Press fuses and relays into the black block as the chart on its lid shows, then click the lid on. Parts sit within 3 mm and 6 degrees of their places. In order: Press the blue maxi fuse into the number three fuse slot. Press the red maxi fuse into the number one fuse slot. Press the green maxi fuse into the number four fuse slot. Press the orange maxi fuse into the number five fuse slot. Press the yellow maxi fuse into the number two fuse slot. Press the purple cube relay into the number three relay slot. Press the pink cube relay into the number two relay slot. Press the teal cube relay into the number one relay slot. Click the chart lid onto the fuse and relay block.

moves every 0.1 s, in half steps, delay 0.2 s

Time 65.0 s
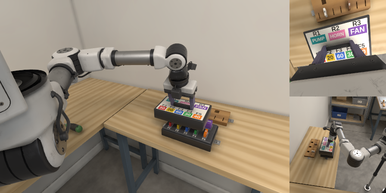C529 R532589392516595528585501448071e433535388

R505522494
R501512498
hold
hold
hold
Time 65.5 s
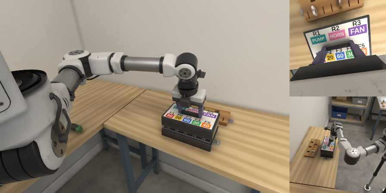C529 R537595387517595527585500447071e439538388

R497506501
R497516501
R500524500
R501526498
R500524500
R498524499
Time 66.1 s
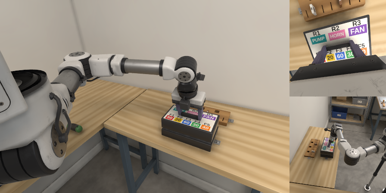C529 R537599388517595527585500447071e439539389

R500534500500500500500
R500544500
R500544500
R498542499
R497530501
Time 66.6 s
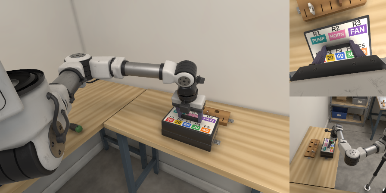C529 R537601388518594529585500447071e439540389

R499516502
R500504500
R500496500
R500494500
hold
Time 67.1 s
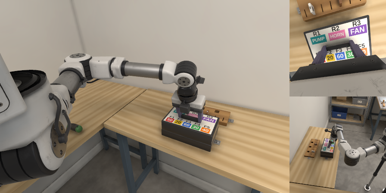C529 R537601387518594528585500447071e439540389

hold
R500494500499500502521
hold
hold
hold
hold
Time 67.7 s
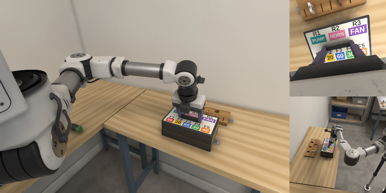C529 R537601388517595528585500447072e439540389

hold
R498494499499500502518
R500480500
R498458499
R492436494
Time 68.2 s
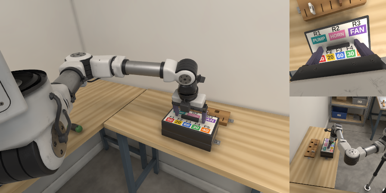C529 R537599387516595527585501447106e439539389

R481426484
R470426471
R465438464e470474493
R465454464
R470470471500500500500
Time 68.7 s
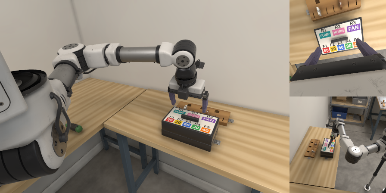C529 R533583384516595527585501447110e436531387

R479482480
R488490489
R496496495
hold
R500500500
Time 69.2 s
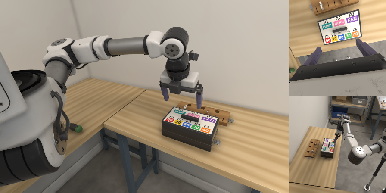C529 R526575377516595527585501447110e431527386

hold
hold
hold
hold
hold
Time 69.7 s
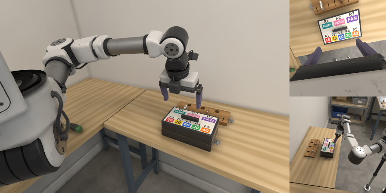C529 R526575377516595527585501447110e431527386

hold
hold
hold
hold
hold
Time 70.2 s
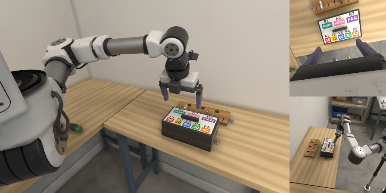C529 R526575377516595527585501447110e431527386

done
